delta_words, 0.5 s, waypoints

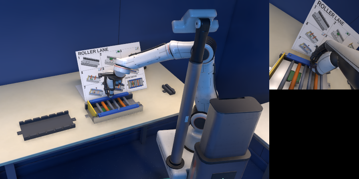R -76 980 1437, -3 100 1, -30 -2 95, 18, tips 21 46 176, 34 86 178, 9 86 178, -15 61 79, -31 59 72. Base. Camera 1054, 4 55 84, 100 -7 0

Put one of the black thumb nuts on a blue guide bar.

R right 1 down 1 away 1 tipnear 1 cw 40 close 15t501515496i498492497m500495498r500500499l501500501 B500500500
